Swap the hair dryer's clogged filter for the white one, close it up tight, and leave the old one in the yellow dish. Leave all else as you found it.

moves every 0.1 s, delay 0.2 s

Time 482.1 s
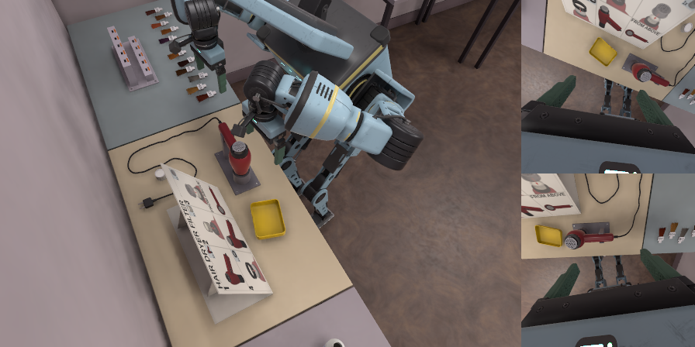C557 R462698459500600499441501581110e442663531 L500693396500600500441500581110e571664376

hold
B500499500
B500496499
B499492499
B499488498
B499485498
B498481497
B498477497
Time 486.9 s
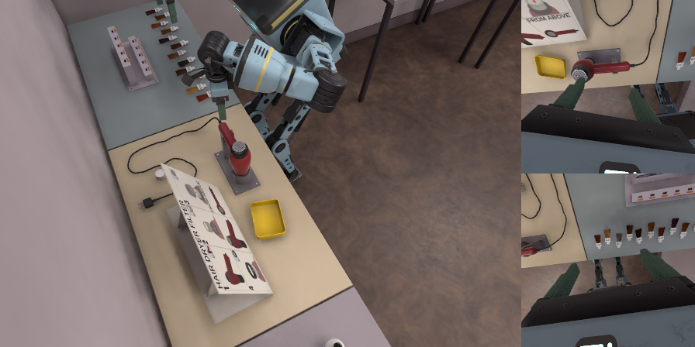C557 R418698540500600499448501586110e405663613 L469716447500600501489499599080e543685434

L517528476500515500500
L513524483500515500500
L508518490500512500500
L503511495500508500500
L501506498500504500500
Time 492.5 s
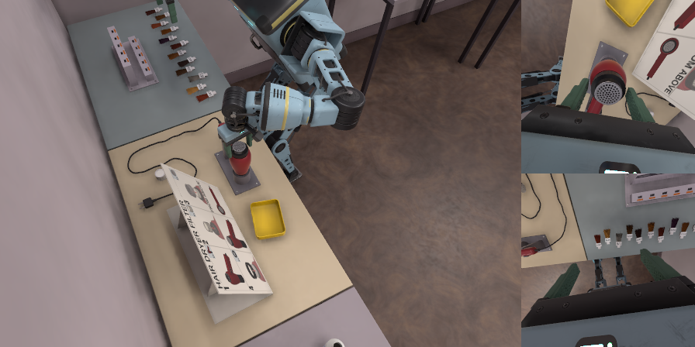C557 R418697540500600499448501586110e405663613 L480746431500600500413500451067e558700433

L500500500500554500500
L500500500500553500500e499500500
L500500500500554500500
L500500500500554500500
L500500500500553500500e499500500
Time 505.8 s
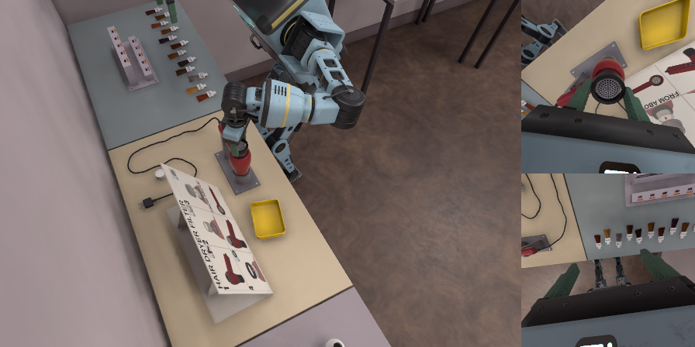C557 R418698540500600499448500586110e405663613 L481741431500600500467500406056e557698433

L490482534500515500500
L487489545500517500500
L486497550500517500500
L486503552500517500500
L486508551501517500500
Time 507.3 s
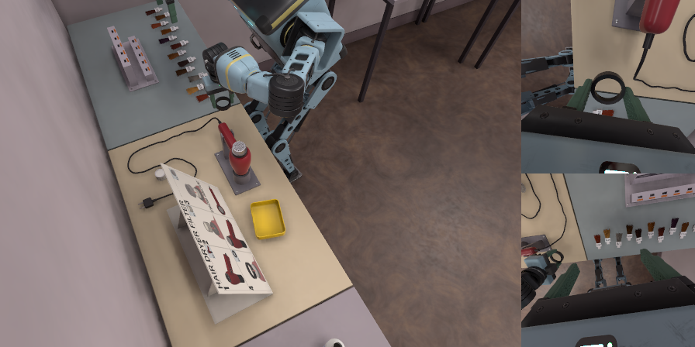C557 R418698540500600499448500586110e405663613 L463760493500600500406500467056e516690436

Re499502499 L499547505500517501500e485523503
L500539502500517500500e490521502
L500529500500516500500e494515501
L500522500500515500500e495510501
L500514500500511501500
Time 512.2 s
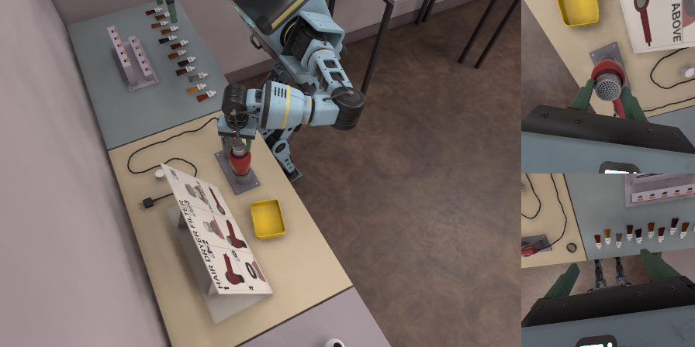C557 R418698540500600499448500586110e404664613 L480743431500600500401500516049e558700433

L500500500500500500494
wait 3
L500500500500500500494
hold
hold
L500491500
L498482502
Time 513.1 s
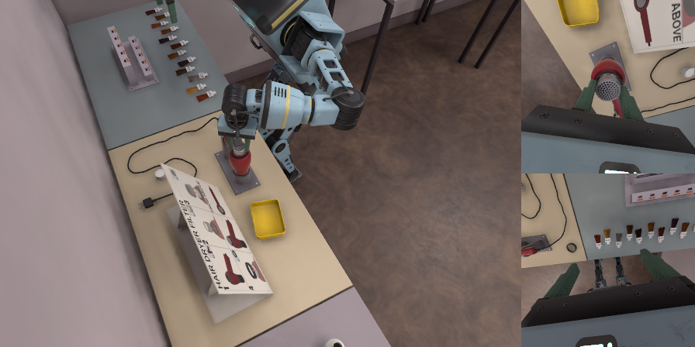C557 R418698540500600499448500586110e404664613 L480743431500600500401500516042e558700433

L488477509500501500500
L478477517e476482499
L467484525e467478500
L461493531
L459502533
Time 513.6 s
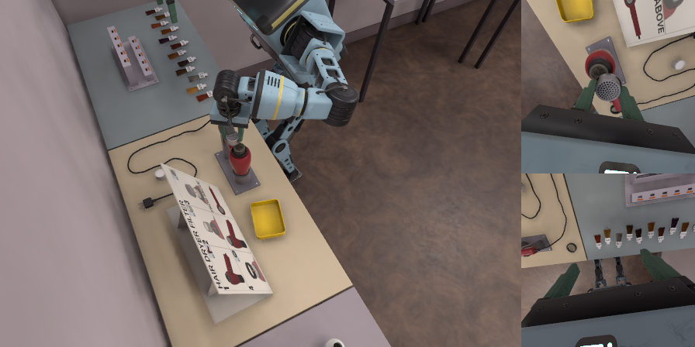C557 R418698540500600500448500586110e404664613 L474734436500600500401500517042e552695432

L459507532
L460513532500501500500
L460518531e457496507
L462523529e459498509
L465528528e462504509
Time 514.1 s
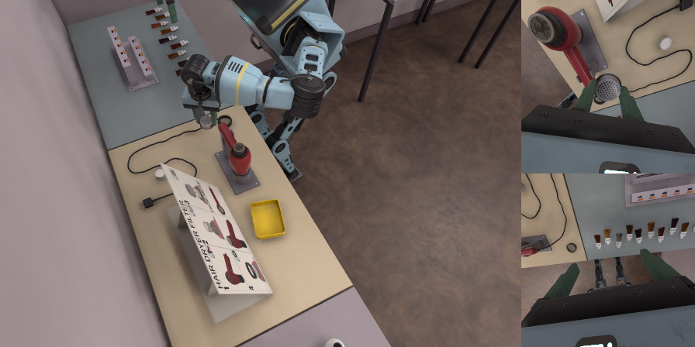C557 R418697540500600500448500586110e404664613 L452737453501600500402501517042e529688434

L470534525500501501500e464510509
L472538521e467513509
L478544518e471517508
L482548514e475520507
L488551509e482522505
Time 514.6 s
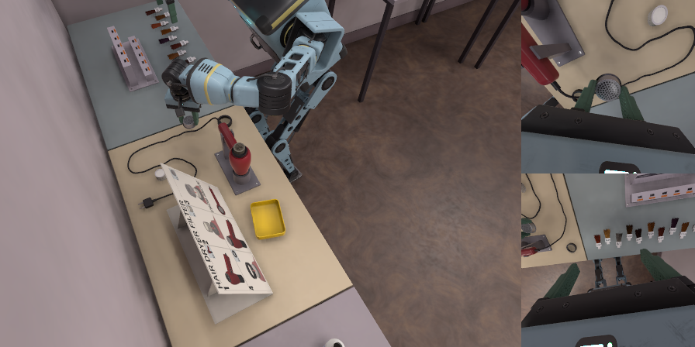C557 R418697540500600499448500586110e404664613 L434755467500600500402500518042e508691439

L493551505500501500500
L497545502
L499539501
L500529500
L500520500
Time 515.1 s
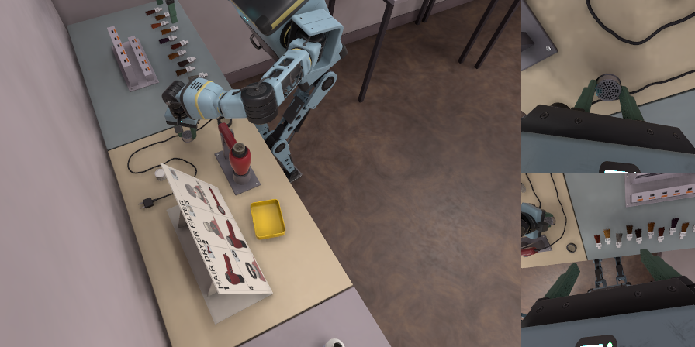C557 R418697540500600499448500586110e404664613 L429781471501600500402501519042e498703441

L500513500
L501509500e498503501
L500504500e501498500
L501504500500501500500
hold
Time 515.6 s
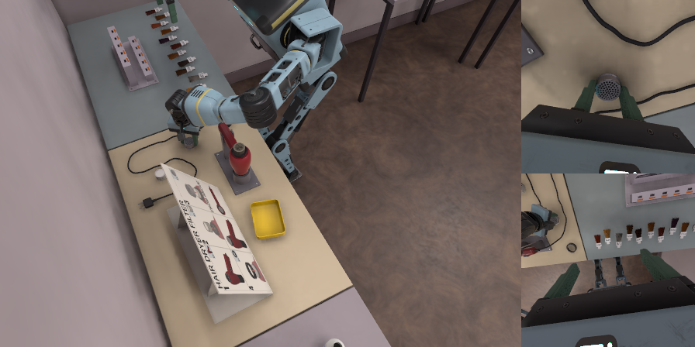C557 R418697540500600499448500586110e404664613 L429789471500600500402500519042e496708442

hold
L501502500
L501501500500500500517
hold
hold
hold
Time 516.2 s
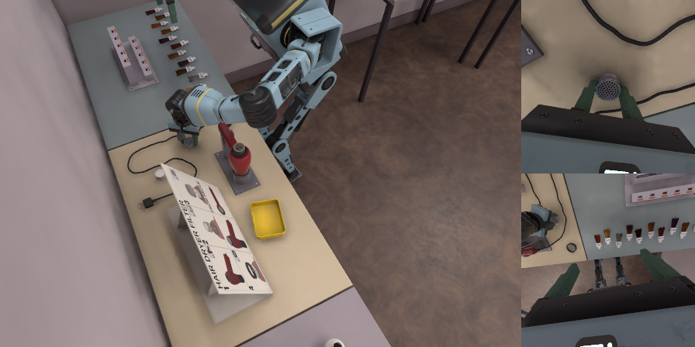C557 R418698540500600499448500586110e404664613 L429789471500600500402500520042e497708442

hold
hold
L499490500
L500479500500501500497
L500466499500502500500
L502456498500502500500e507477498
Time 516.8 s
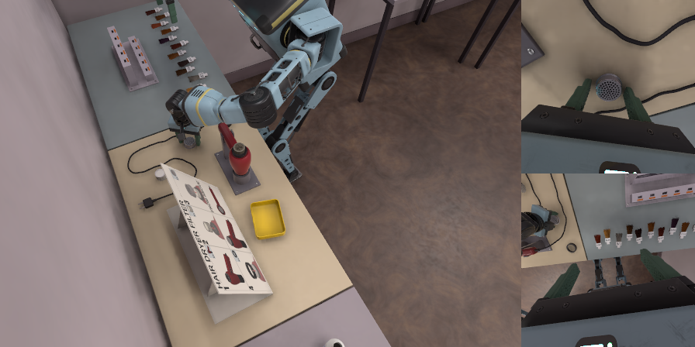C557 R418698540500600499448500586110e404664613 L429788471500600500402500520059e497707442

L505449496500502500500e511474497
Re500500501 L510448493500502499500e516475496
L515449488500502499500e522476494
L520453484500502499500
L524457480501502500500
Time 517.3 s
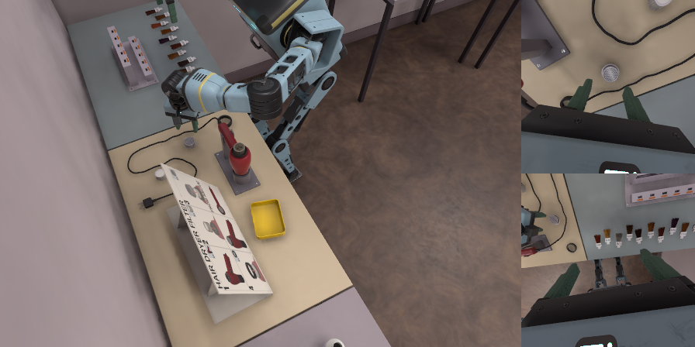C557 R418697540500600499448501586110e404664613 L431764469500600500403500523056e503696440

L529462477501503500500
L533467473
L536472471500502499500e540494492
L539478469500502499500e542498493
L540484468500502500500e543504494
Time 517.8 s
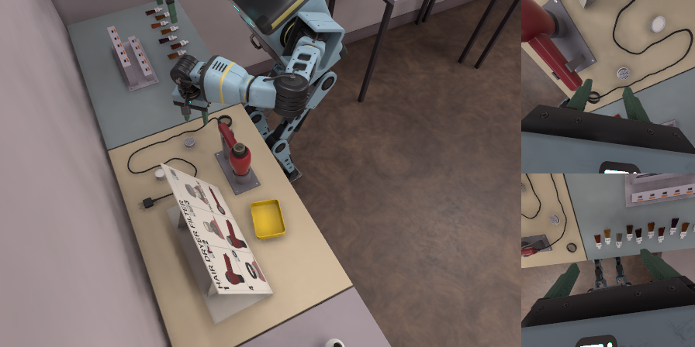C557 R418698540500600499448501586110e404664613 L446741458499600501404499528056e521689435

L541490467500503500500e544510495
L542495466e543513497
L541501467499502499500e540515499
L538508470499502499500e537516501
L527517479500502499500e526515501
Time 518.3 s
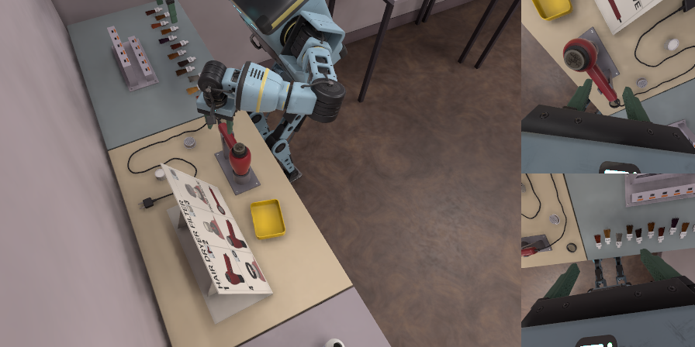C557 R418698540500600499448501586110e404664613 L468733440499600501405499532056e545692432

L515524489500502499500e516511501
L505523496500502500500
L501516499
L500508500500501500500
L500503500
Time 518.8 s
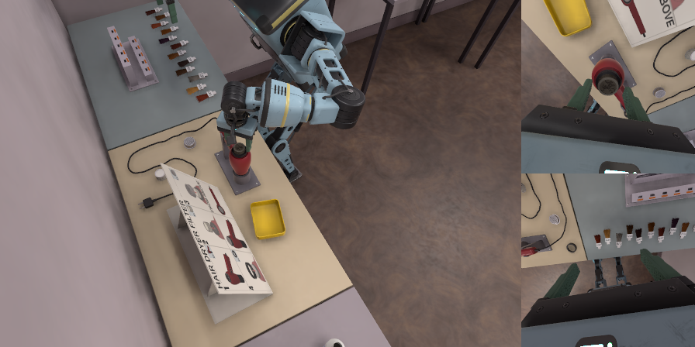C557 R418698540500600500448500586110e404664613 L480742431500600500407500536056e557699433

hold
hold
L500500500500500500495
hold
L500500500500500500495
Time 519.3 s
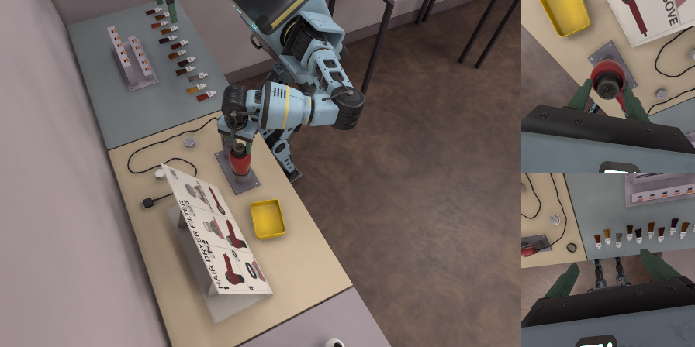C557 R418698540500600499448500586110e404664613 L480744431500600500407500536056e558699433

L500500500500500500495
hold
L500500500500500500495
hold
L500500500500500500495
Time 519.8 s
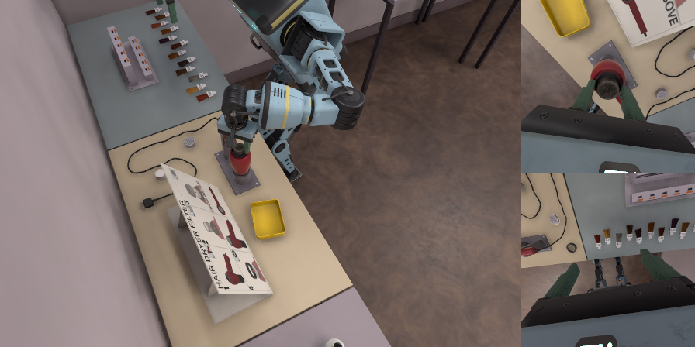C557 R418698540500600499448500586110e404664613 L480744431500600500407500536041e558699433

hold
L500500500500500500495
hold
L500500500500500500495
hold
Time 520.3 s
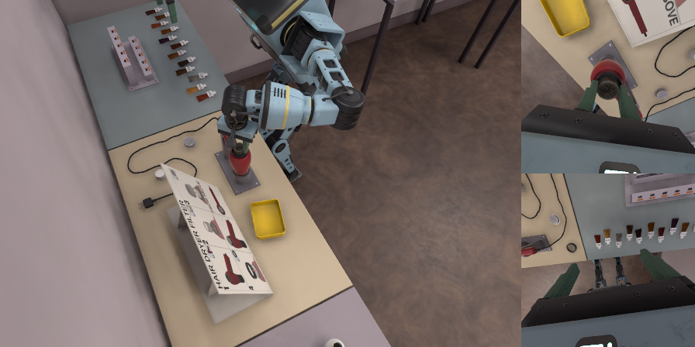C557 R418698540500600499448500586110e404664613 L480744431500600500407500536035e558699433

hold
L500491500
L501482498500501500500
L505474489500502500500
L511473479500503500500
L518483467500503500500
L524496457500503499500
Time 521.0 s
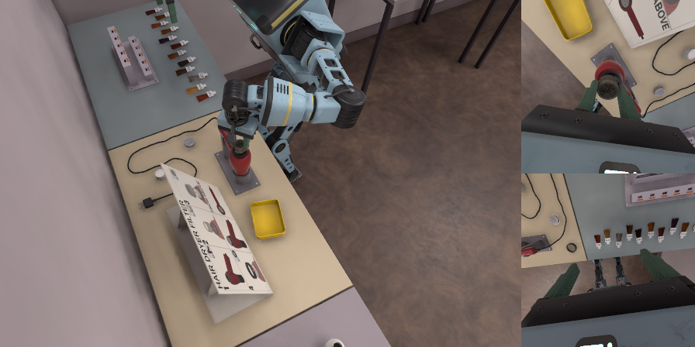C557 R418698540500600499448501586110e404664613 L482736428500600501408499538035e558698433

L526508454500503499500
L524516456499503500500
L522524459499503500500
L520531463499502500500
L518538468499502500500
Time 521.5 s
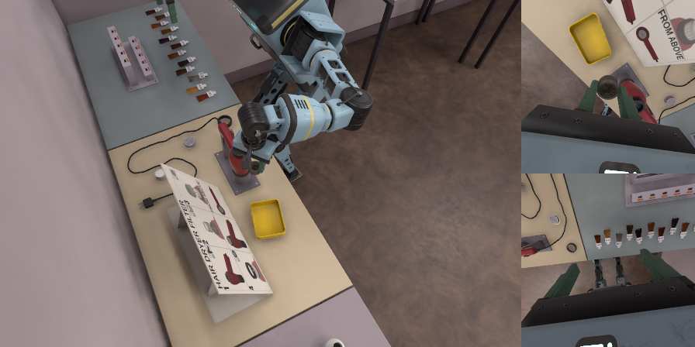C557 R418698540500600499448501586110e404664613 L494737405500600501410499544035e563701434

L515543473499503500500
L511547480499503500500
L508547486499503500500e501505500
L505542492500503500500
L502534496500503500500
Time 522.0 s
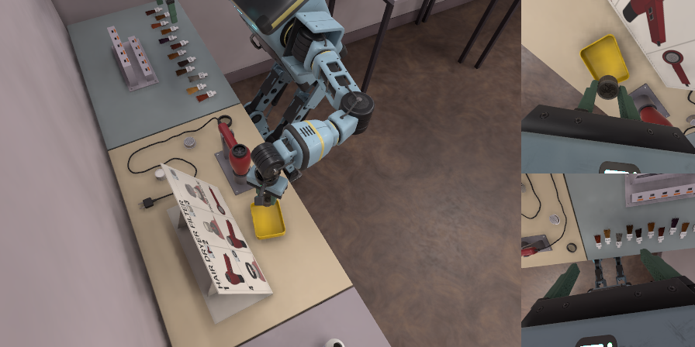C557 R418698540500600499448501586110e404664613 L503760391500600501412500548035e566707435

L502524499500502500500
L501514499499502501500
L500507500
L500503500500500500500
hold
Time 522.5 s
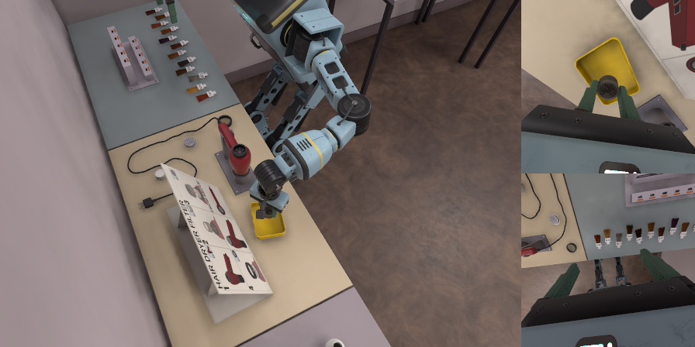C557 R418698540500600499448500586110e404663613 L504774389500600500415500552035e566709435

hold
hold
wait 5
L498508500
L497517499
L498520499
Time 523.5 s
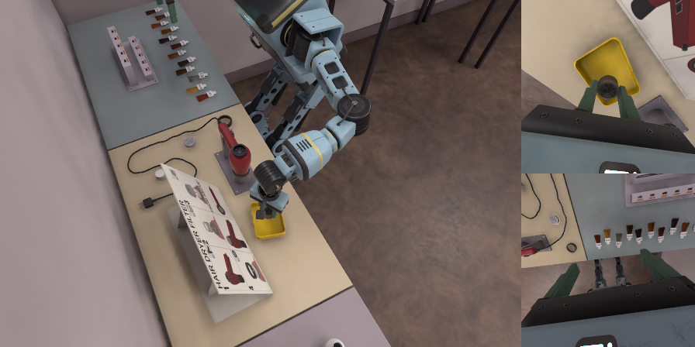C557 R418698540500600499448500586110e404663613 L504774389500600500414500552035e566709434

L499518500
L500514501
L500510500
L500508500
L500507500
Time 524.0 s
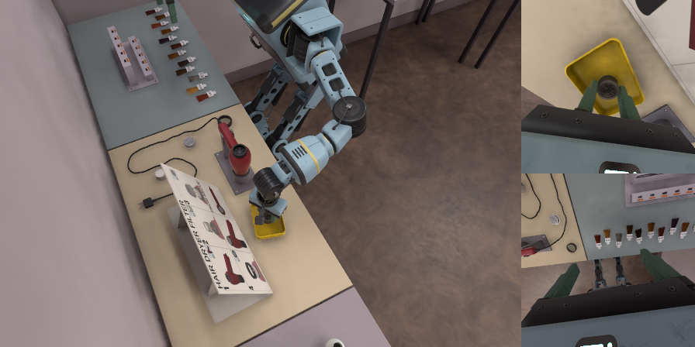C557 R418698540500600499448500586110e404663613 L503784389500600500414500552035e564710434

hold
hold
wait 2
L500500500500500500517
hold
hold
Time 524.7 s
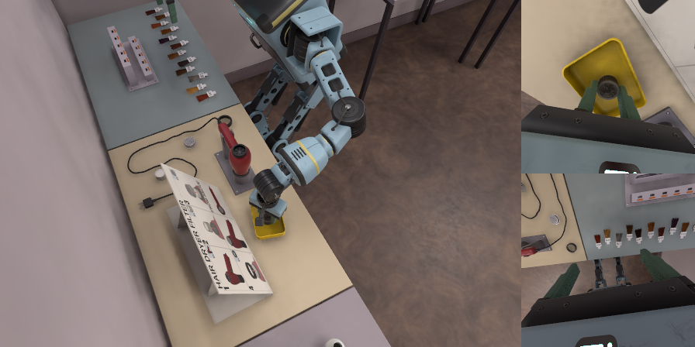C557 R418698540500600499448501586110e404663613 L503785389500600500414500552035e563711434

hold
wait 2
L500491500500499500500
L500480500500497500503
L498466501500496500500
L494456503500495500500
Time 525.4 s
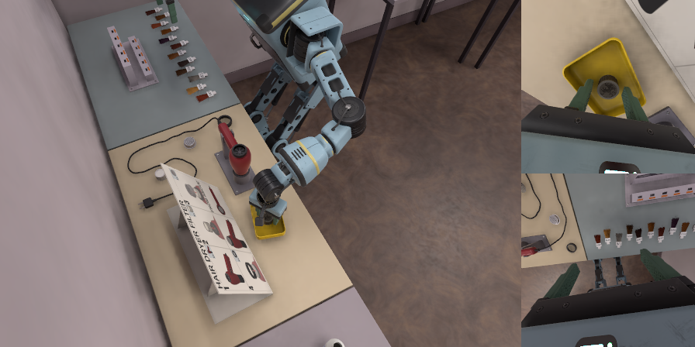C557 R418698540500600499448500586110e404663613 L503784389500600500414500551052e563711434

L485452506500494500500
L477454510500494499500
L470457514500494499500e481486495
Re501498501 L466461516500494500500e477484495
L462466518501494500500e471485495
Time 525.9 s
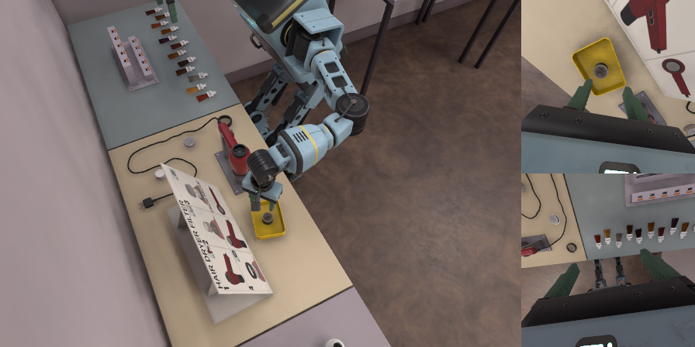C557 R418697540500600499448500586110e404663613 L497762391500600500410500543055e562707433

L460471519501494500500e468486496
L456473520500494500500
L454477521500494500500
L453481522500495500500
L453485522500495500500
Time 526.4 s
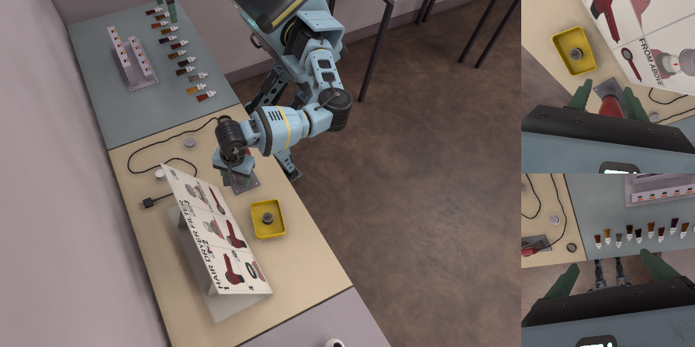C557 R418697540500600499448500586110e405662614 L476743401500600500405500532055e547699431

L452489523500494500500e458488506
L451493523500494500500e457489509
L451498523500494501500e456494510
L451502523499494501500e457496513
L451508523499494500500
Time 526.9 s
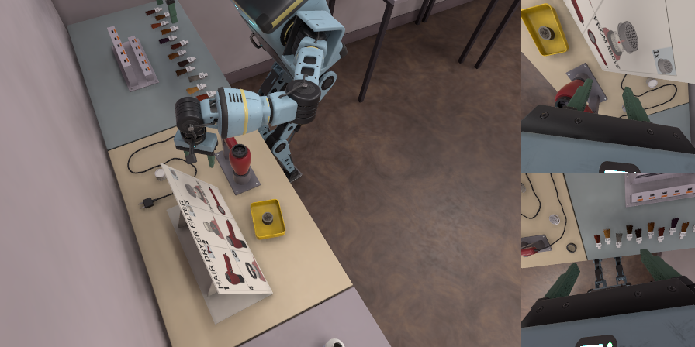C557 R418698540500600500448500586110e405663614 L450736413500600501402500522055e524692433

L453514523500494500500
L454521521500495501500
L459529519500495501500
L464536517500494500500
L470542514499494500500
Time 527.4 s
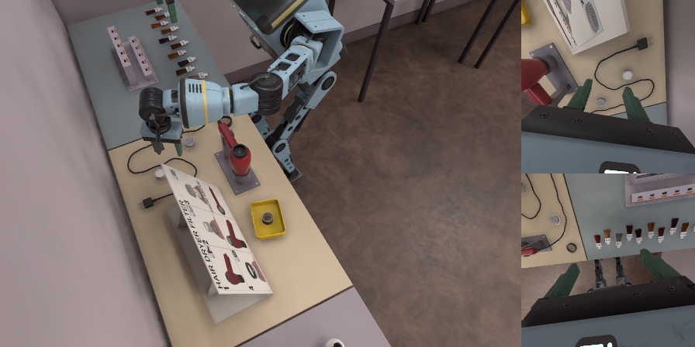C557 R418697540500600499448500586110e405663613 L424742426500600501401500511055e499694442

L477547510499494501500e478522514
L484548507500494501500e484522512
L491543504500494501500
L495537502499495500500
L498526500499496500500
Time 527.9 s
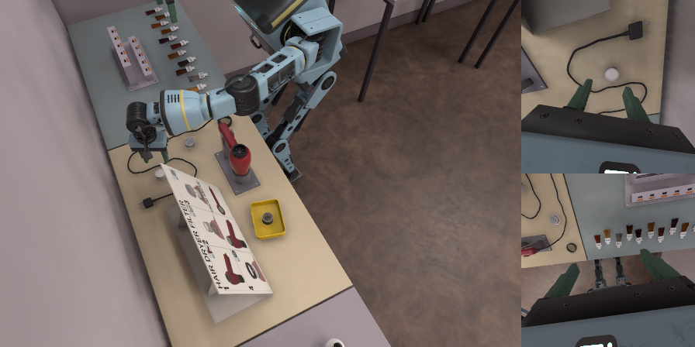C557 R418697540500600499448500586110e405662614 L409764433500600501400500499055e484705451

L499516500500497501500
L500507500
hold
L500500500
hold
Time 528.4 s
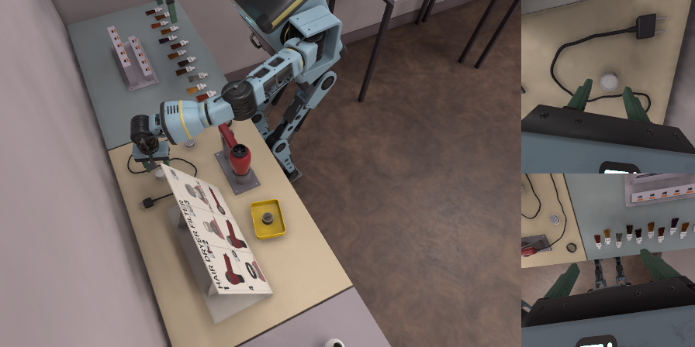C557 R418698540500600499448500586110e405662614 L408777433500600500400500492055e482712453

hold
L498507501
L496514503
L497518503
L499518501
L500513500
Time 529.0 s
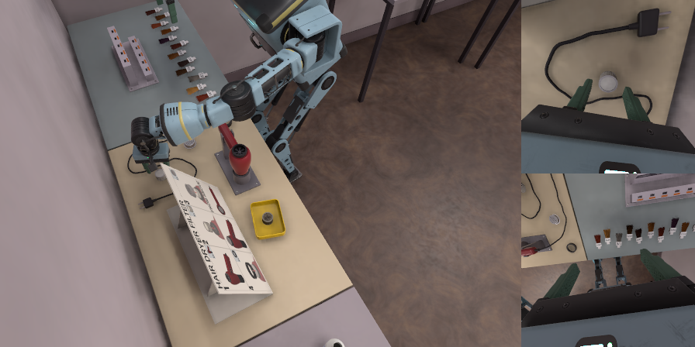C557 R418698540500600499448500586110e405662614 L407781434499600500400499492055e481714454

L500506500
hold
hold
L500500500500500499495
hold
L500501501500500500495
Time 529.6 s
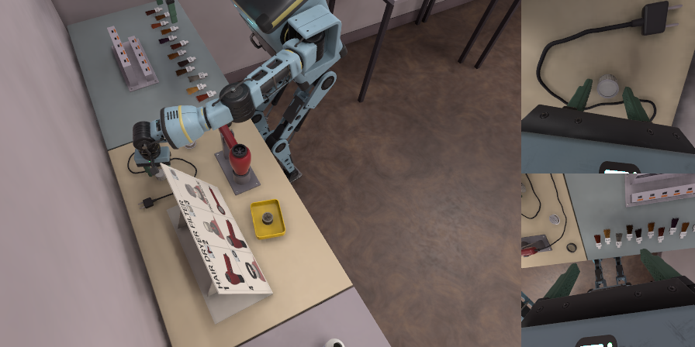C557 R418698540500600499448500586110e405662614 L407786434499600500400499492055e480717455

L500500500500500501495
hold
L500500500500500500495
L500500500
L500500500500500500495
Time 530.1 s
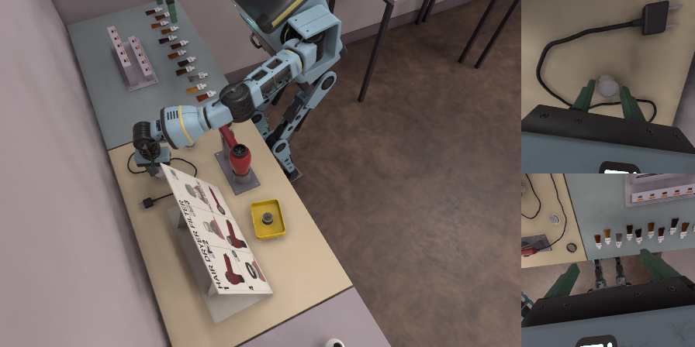C557 R418698540500600499448500586110e405662614 L407786434499600501400499492045e480717455

hold
L500500500500500500495
hold
L500500500
hold
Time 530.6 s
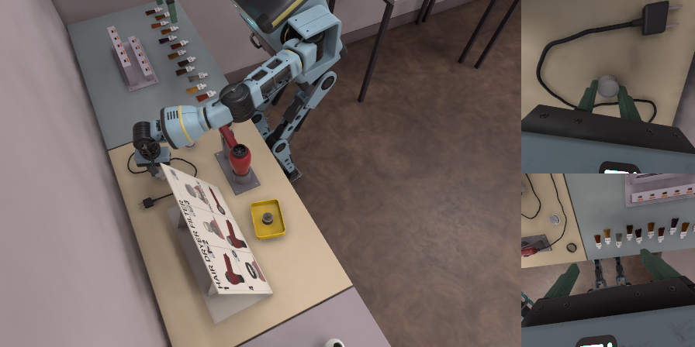C557 R418698540500600499448500586110e405662614 L407786434500600500400500492035e480717455

hold
L500491500
L501479500500501500500
L504466500500502500500e509477490
L511458500
L522455499500502500500
L532457498
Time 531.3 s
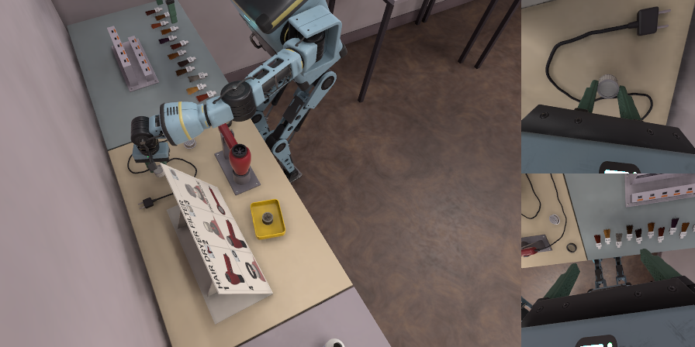C557 R418698540500600499448501586110e405663614 L407778434499600500400500494035e482712453

L539461498501502499500
L542465498501502499500e544480477
L545469498501502499500e545481480
L547471498501502499500
L547471498501502500500
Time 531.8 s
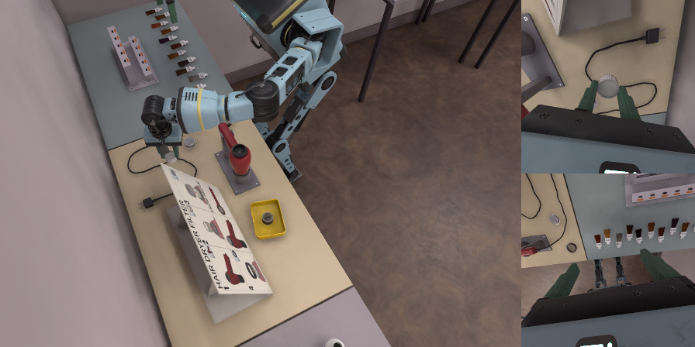C557 R418698540500600499448501586110e405663613 L424755433499600500400499498035e502699439

L549475498501502499500
L550475497501502499500
L551477497501502499500
L551480497500502499500e547497497
L550482497500502499500
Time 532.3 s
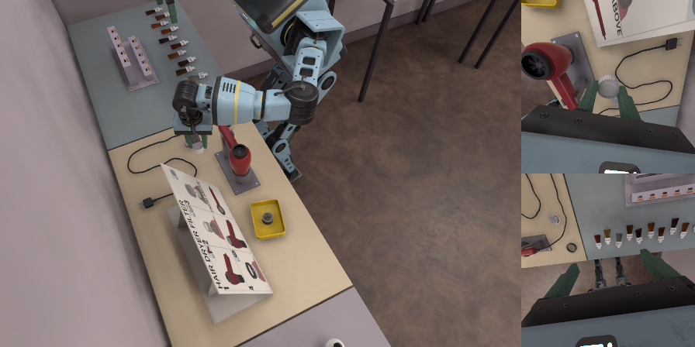C557 R418698540500600499448501586110e405663614 L450740432499600500400499501035e528694432

L546486498501502500500
L539490498501502500500
L528497498
L518502499500501499500
L509504500
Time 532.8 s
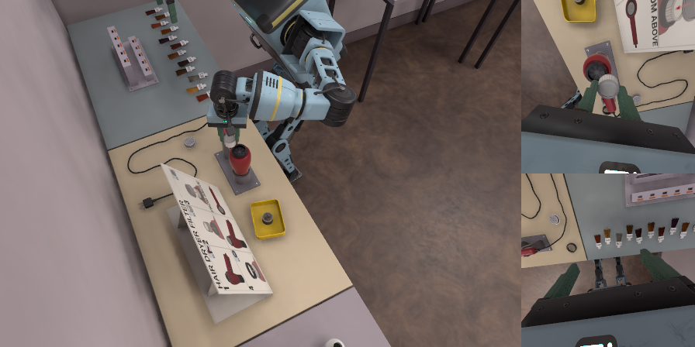C557 R418698540500600499448501586110e405663614 L476731431499600500400499505035e552695432

L502504500
hold
L500502499
L500501500
L500500500
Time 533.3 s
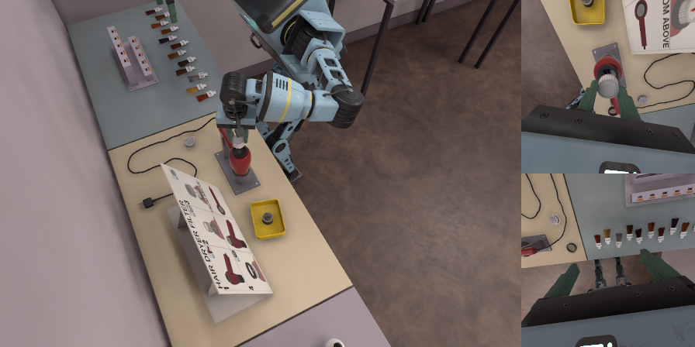C557 R418698540500600499448501586110e405663614 L480733431500600500400500506035e556697433

hold
hold
L500510501
L500519501
L501519501
L500513500
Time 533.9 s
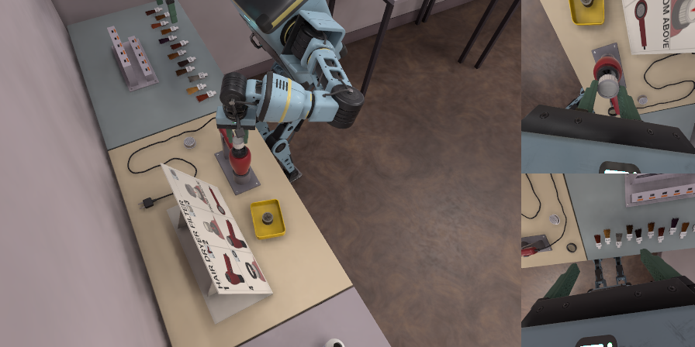C557 R418697540500600499448500586110e405662614 L480735431500600500400500506035e556698433

L500511500
L500510500
L501509500
L501508500
L500505500
